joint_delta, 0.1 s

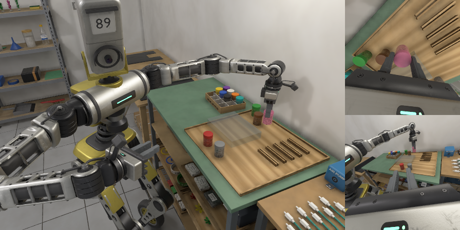R joints 73 76 -68 117 -19 52 -74, 370 -134 268, 0 99 -17, 100 0 0, 21. L joints 94 59 -89 56 -91 94 8, 508 499 121, 1 -1 -100, 19 -98 1, 43. Torso joints 341. Base. Camera 777 -518 705, -55 66 -51, 79 62 -5

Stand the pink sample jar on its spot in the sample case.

R501500500502499499501500 L535573511571495547499495 B500500500
